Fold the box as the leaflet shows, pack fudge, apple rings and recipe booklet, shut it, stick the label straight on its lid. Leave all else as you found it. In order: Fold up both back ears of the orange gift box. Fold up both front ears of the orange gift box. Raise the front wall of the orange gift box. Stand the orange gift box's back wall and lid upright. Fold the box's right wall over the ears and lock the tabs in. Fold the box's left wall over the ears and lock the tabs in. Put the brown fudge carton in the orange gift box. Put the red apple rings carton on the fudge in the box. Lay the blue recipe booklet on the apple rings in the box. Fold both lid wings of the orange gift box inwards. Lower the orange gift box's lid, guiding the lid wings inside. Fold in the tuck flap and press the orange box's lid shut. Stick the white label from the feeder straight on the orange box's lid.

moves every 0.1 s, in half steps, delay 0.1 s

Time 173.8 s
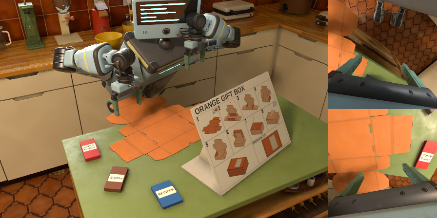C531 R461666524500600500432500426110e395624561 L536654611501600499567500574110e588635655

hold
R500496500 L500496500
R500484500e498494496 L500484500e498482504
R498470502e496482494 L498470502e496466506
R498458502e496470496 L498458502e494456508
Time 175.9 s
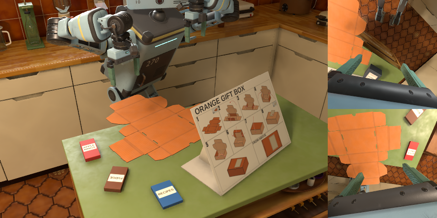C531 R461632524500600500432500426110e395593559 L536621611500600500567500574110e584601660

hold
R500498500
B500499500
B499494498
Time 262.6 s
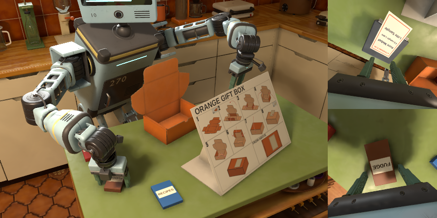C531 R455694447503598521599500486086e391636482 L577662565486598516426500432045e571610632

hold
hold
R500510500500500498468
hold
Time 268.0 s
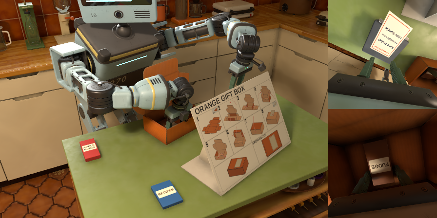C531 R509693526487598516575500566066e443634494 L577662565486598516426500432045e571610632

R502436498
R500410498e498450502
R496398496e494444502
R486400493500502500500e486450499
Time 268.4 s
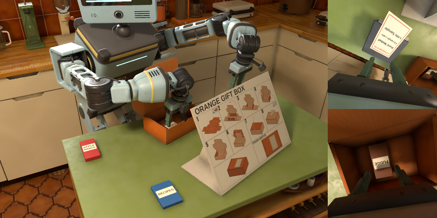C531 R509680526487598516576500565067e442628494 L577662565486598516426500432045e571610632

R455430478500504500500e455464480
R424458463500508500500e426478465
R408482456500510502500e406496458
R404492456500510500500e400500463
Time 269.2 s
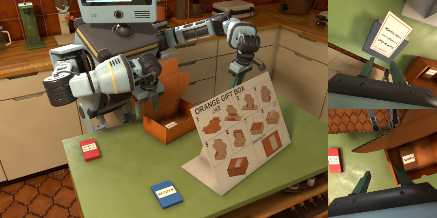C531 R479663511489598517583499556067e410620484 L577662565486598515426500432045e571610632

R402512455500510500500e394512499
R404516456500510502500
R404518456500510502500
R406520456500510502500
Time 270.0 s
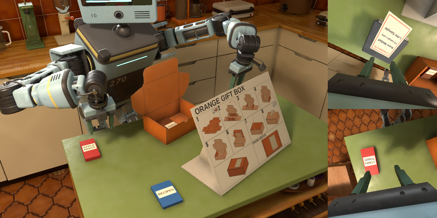C531 R436670492492598519590499543067e365629488 L577662565486598515426500432045e571610632

R463542484
R488538495
R502522500
R502508500
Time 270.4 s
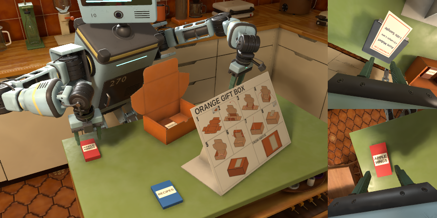C531 R427679488492598519592500540067e356632493 L577662565486598516426500432045e571610632

hold
hold
R500514498500500500520
R500534498
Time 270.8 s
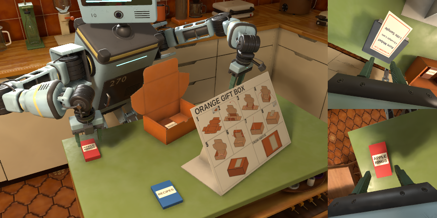C531 R427680488492598519592500540068e356632493 L577662565486598516426500432045e571610632

R500552498
R500562496
R500550496
R500532500
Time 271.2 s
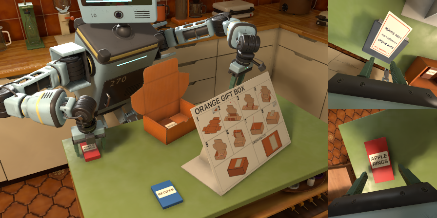C531 R427691487491598519592500540087e356634493 L577662565486598516426500432045e571610632

R500514500
hold
hold
hold
R500502500502500498468
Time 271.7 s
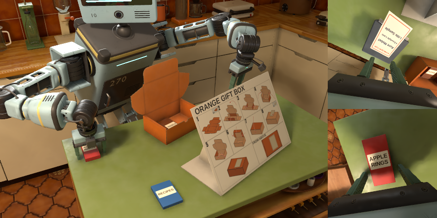C531 R427694487491598518592501540087e356635493 L577662565486598516426500432045e571610632

hold
hold
hold
hold
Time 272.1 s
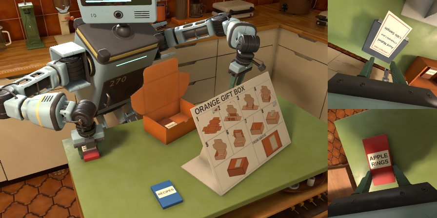C531 R427694487492598519592500540057e356635493 L576662565486598516426500432045e571610632

R502502502500500498496
hold
hold
R500494502
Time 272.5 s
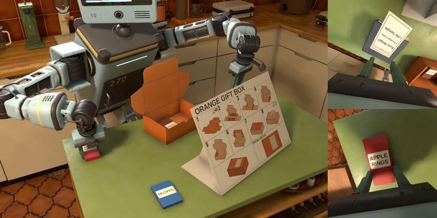C531 R427694487492598519592500540056e356636493 L577662565486598516426500432045e571610632

R500480502
R500452500
R500422500
R508404500500498502500e514472491
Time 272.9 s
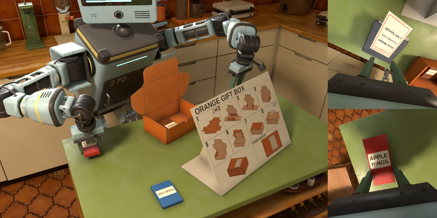C531 R427686487493598519592499540056e355635493 L577662565486598516426500432045e571610632

R526402499502494502500e533466480
R550418498502488502500
R578442496500482500500
R598462495500478500500
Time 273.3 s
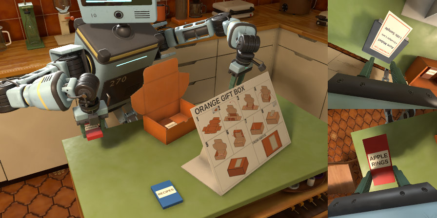C531 R435667487491598519589500545056e362628490 L577662565486598516426500432045e571610632

R604478495500476500500
R604490497500478498500e607480481
R606496503500480498500
R601498519500484498500
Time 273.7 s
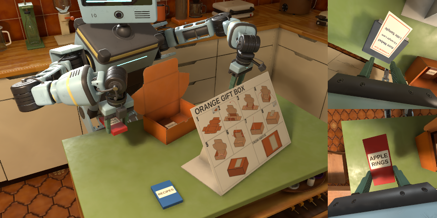C531 R458663486488598517580500560056e386624483 L577662565486598516426500432045e571610632

R596502542500490500500
R589502558500494500500e588492506
R583502568e583490510
R581502572e581492514
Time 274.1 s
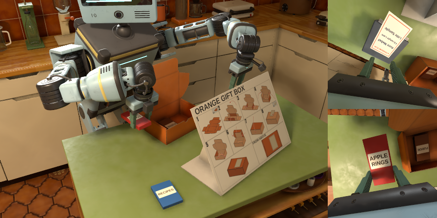C531 R478663496486598516575500566056e407622483 L577662565486598516426500432045e571610632

R579504572e583494520
R579502570e583494526
R579502570e584494532
R575508571e582498536
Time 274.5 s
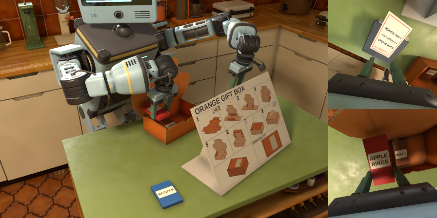C531 R496664511486598516576500566056e426620488 L577662565486598516426500432045e571610632

R569518569e574506537
R553526554e555510529
R530528535
R513522515
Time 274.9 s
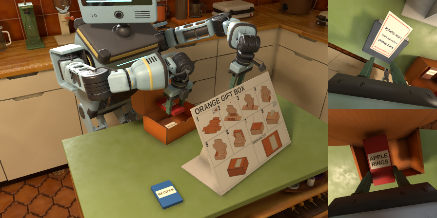C531 R509668525486598516575500566056e442621495 L577662565486598516426500432045e571610632

R502512504
hold
hold
hold
R498512502
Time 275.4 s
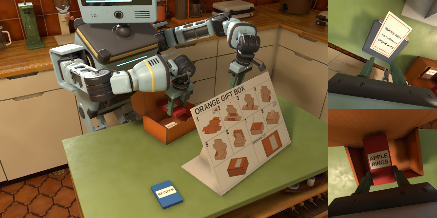C531 R510670526487598516576500565056e443623496 L577662565486598516426500432045e571610632

R496526504
R496546502
R498562500
R498566502e498528496
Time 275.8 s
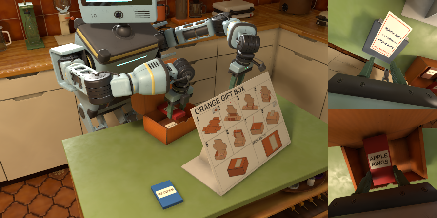C531 R510676526487598516575500566056e443626495 L577662565486598516426500432045e571610632

R500558502
R500542500
R500526500
R500512500
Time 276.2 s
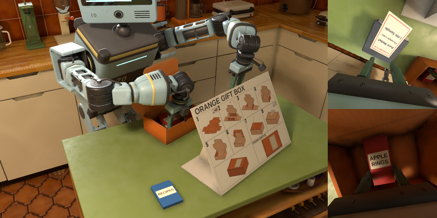C531 R509688527487598516575500566056e443632495 L577662565486598516426500432045e571610632

hold
hold
hold
R500504500502500500512
R500500500
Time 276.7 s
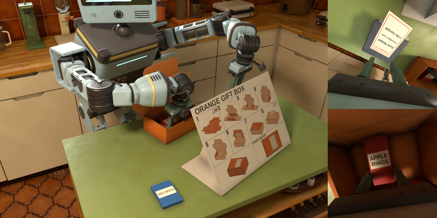C531 R509689527487598515575500566056e443632495 L577662565486598516426500432045e571610632

R498486498
R498464498
R502430498
R502406494e498450504
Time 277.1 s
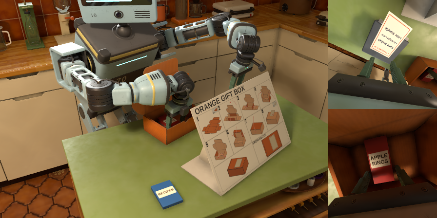C531 R509686526486598516575500566068e443631495 L577662565486598516426500432045e571610632

R493404476496502498500e486444499
R482418453494504496500e471454489
R468450425492508494500e449472476
R459482404490510492500e436488469
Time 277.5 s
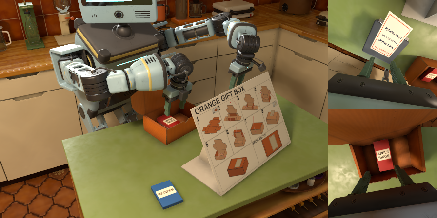C531 R508666521488598514577500564068e440620494 L577662565486598515426500432045e571610632

R455496394488510493500e432494469
R455500394488510493500e433498473
R457498396486510491500
R457498394486510493500
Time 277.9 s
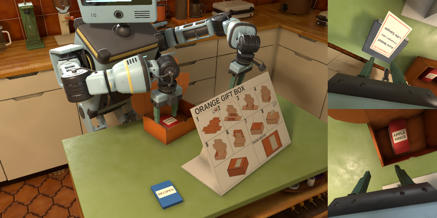C531 R500663502494600507581501559068e425618488 L577662565486598516426500432045e571610632

R467500391488510493500
R479510389488510493500e466504492
R499516390486510491500e486502497
R515520387486510491500
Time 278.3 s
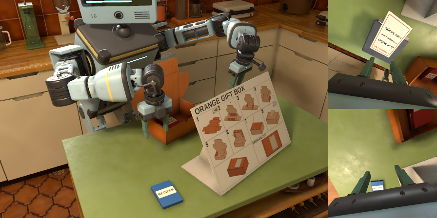C531 R491664475501600497585501552068e414620484 L577662565486598515426500432045e571610632

R523526391486510493500
R527528391486510491500
R525538401488508491500
R522548417490508492500
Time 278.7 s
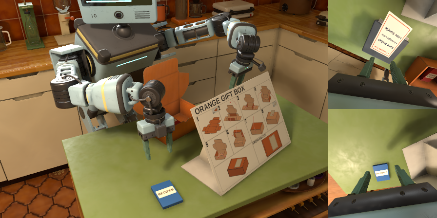C531 R495669451507599486589500545068e419623485 L577662565486598516426500432045e571610632

R516550451
R507542486
R502522502
R500508502
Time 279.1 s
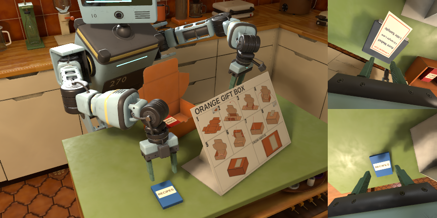C531 R497678439509598482591500542068e424629486 L577662565486598516426500432045e571610632

hold
hold
R500516502500500500532e496498500
R498534502
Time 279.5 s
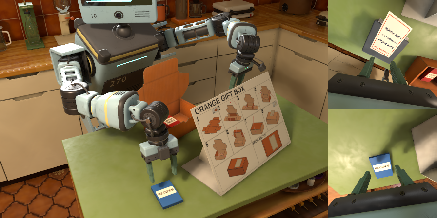C531 R497679440509598481591500542068e424629486 L577662565486598516426500432045e571610632

R494552502
R492564502
R494550502
R498530502
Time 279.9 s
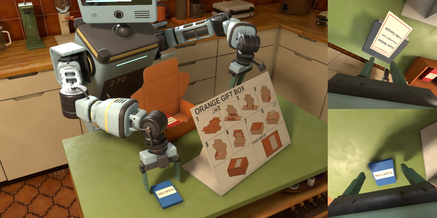C531 R496690440509598482591500542100e422633485 L577662565486598516426500432045e571610632

R500512500
hold
R500506500500500500500
hold
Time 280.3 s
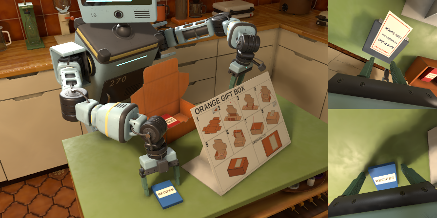C531 R496693440509598481591500542100e422635485 L577662565486598515426500432045e571610632

R500506500500500500467
hold
R504504502502500498500
hold
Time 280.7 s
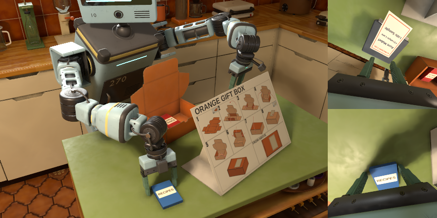C531 R495693440508598480591502542080e422635485 L576662565486598516426500432045e571610632

R506502504
R504488502
R502466502502500498495
R500430500
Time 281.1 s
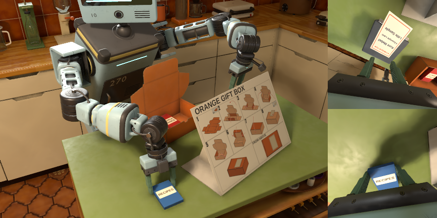C531 R496693440508598481591501542071e422635485 L577662565486598516426500432045e571610632

R496404502500506498500
R478400511502532498500e480446499
R459416520506562498500e464450498
R443444525510584496500e452466494
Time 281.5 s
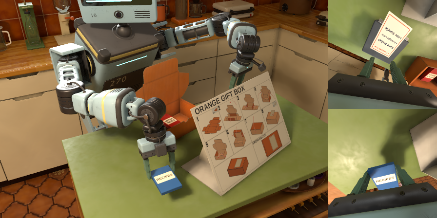C531 R494675441508598481595499533071e420626485 L577662565486598516426500432045e571610632

R433470529512596493500
R429486531514604493500
R429490531514606495500
R431490533512606495500e444496497
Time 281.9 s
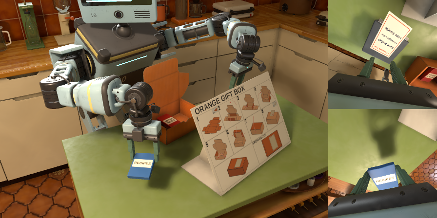C531 R482666447502599484596493474071e408622483 L577662565486598516426500432045e571610632

R430488535512608495500e436492499
R430488535514608493500e432494501
R436490539514608493500
R467492556512600497500
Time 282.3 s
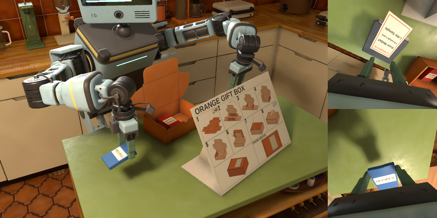C531 R466664455498600494538495408071e394620483 L577662565486598516426500432045e571610632

R504494576510588502500
R542498586508564506500
R564500587506542508500e560484499
R574502587506530510500e576480502
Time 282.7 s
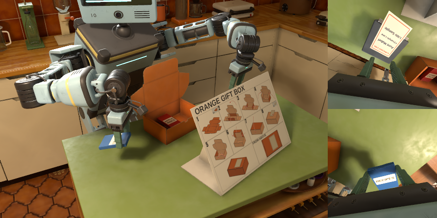C531 R465662470498600501475501403071e391621483 L577662565486598516426500432045e571610632

R576502585504528508500
R576504585504528508500
R574502585504528508500
R574502587506528508500e585490520
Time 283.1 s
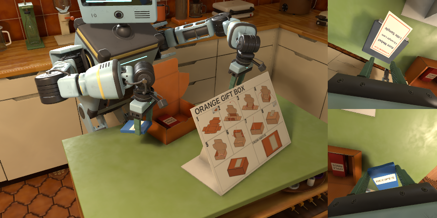C531 R482663488492600506454501411071e409617484 L577662565486598516426500432045e571610632

R574500585506528506500e585486526
R576500585504528506500
R574502585504528508500
R568510585504526508500
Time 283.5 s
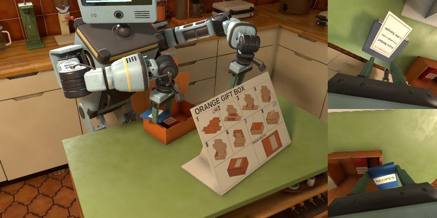C531 R498663507489599511436501423071e428615489 L577662565486598516426500432045e571610632

R558520581504522506500
R537526562502514502500e541504524
R514528539
R501518518
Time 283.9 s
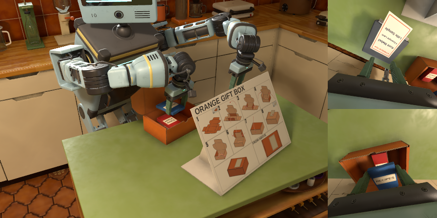C531 R510667524486598516424500434071e442617497 L577662565486598516426500432045e571610632

R498508506
hold
hold
R496516502
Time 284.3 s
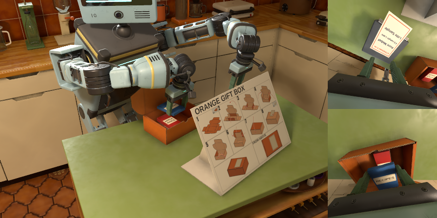C531 R510670526487598516424500435071e443617497 L577662565486598516426500432045e571610632

R494536504
R496556504
R498566502
R498556502
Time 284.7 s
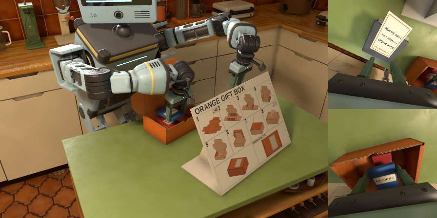C531 R510677527487598516424500434071e443621496 L577662565486598516426500432045e571610632

R500536500
R500514500
R500504500
hold
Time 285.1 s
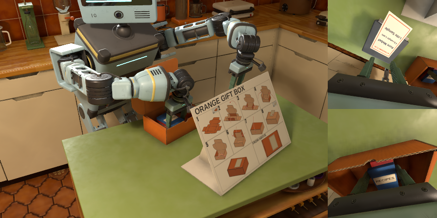C531 R510685527487598515425500434071e443626495 L577662565486598516426500432045e571610632

hold
R500500500500500500510
R500498500
R500484500
R500464500e498478502
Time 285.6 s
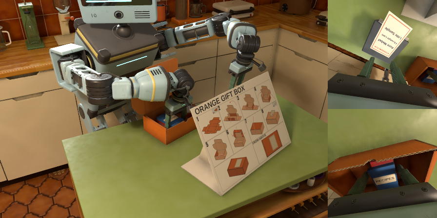C531 R509685527487598515425500434081e443626495 L577662565486598516426500432045e571610632

R500436498e500460506
R500416494
R485418483
R470432467
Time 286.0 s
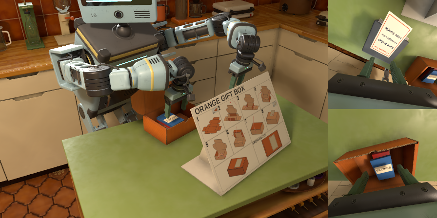C531 R509670526487598515425500434081e442619496 L577662565486598516426500432045e571610632

R466460466
R473484473
R485498487
hold
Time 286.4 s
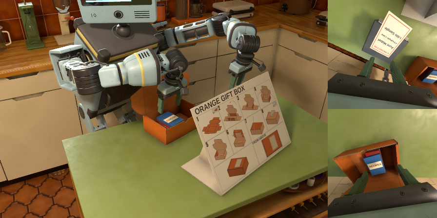C531 R503662520487598516424500435081e435615493 L577662565486598516426500432045e571610632

hold
hold
R491494488500488498460 L486494501496512500495
R479484477500472492500e473492489 L470486501490528500500
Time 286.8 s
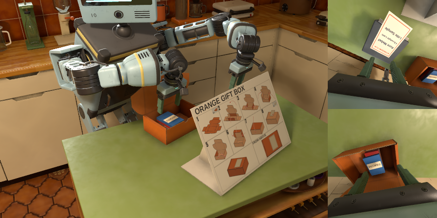C531 R503663519487598515425500434081e435615493 L576662565486598515426500433045e571610632

R460472462499452486500e449488480 L446476503482548501500
R444462449499434482500e429494473 L424466504476566501500
R435454439497424478500e417498472 L410460504472580501500
R433454441497418476500e411504474 L404460504472584503500
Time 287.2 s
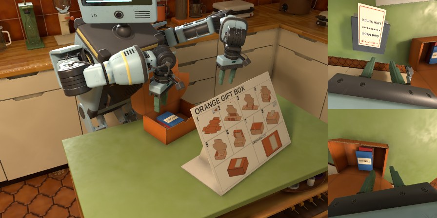C531 R493656510492599511458507410041e425613489 L563656566490599506405493469040e572609638

R432454463497412476500e411504480 L404458504470586503500
R432456491497406474500e415506486 L402458507468588503500
R437460533497406474500e428506491 L400458507468590503500
R445472567499414478500e448510494 L402460507472586503500
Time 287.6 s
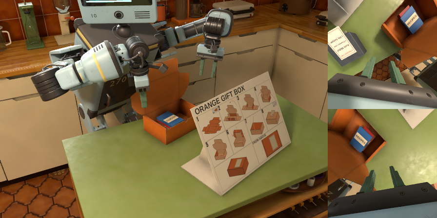C531 R478646505506600508525506403041e405614484 L542647567488599490407492536040e572608645

R454492576499432484500e460510496 L415480514476570503500
R461516570499454488500 L429508521482548503500
R478538549500476494500 L453534516492524502500
R493552528 L472550505498508502500
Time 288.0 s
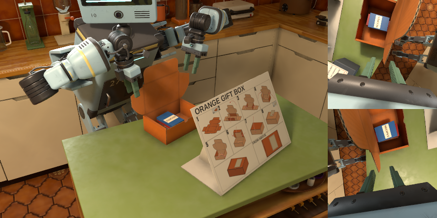C531 R469646520514598511565499424041e395617483 L525645571480596482433501574040e572609647

R503550514 L486550497
R504538506 L492538494
R502520502 L496520496
hold
